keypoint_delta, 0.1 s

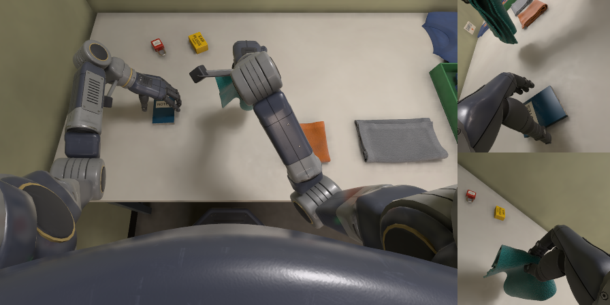R 30 476 407, 0 97 24, 0 -24 97, 5, tips 15 30 126, 23 49 125, 5 50 126, -13 47 121, -28 49 110. L -225 644 407, 0 100 0, -100 0 -5, 95, tips 15 8 124, 22 -102 125, 4 -102 126, -12 -103 121, -28 -102 104. Base. Head 0 69. Camera 683, 0 93 36, 100 0 0

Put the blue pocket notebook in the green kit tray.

R500500500500499504500501495t503536486i497483493m500492495r500500500l500500500 L500510500496500500505500500t500500500i500500500m500499499r500500500l500500500 B500500500
